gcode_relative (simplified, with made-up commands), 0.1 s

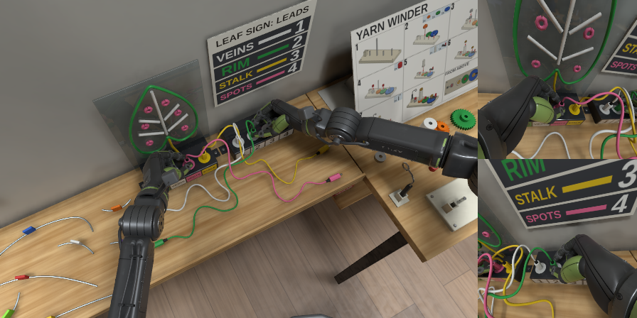R 667 -98 61, 15 74 -66, 98 -20 0, 0, tips 17 37 124, 19 59 125, 7 45 63, -10 43 57, -22 42 51. L 666 94 61, 18 -72 -67, -98 -21 -3, 0, tips 17 -37 124, 16 -59 126, 6 -45 63, -10 -43 56, -22 -42 51. Base. Camera 265 149 858, 40 -19 -90, -45 -89 -1

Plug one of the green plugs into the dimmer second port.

T1 G91 G1 X0.6 Y-0.4 Z5.1 A0.3 B-0.3 C-0.1 S0.0
T1 M100 (thumb) 0.1 -2.8 1.4
T1 M100 (index) -0.5 2.0 1.6
T2 G91 G1 X0.9 Y0.1 Z5.5
T2 M100 (thumb) -0.1 3.2 1.7
T2 M100 (index) -0.3 -2.6 1.6
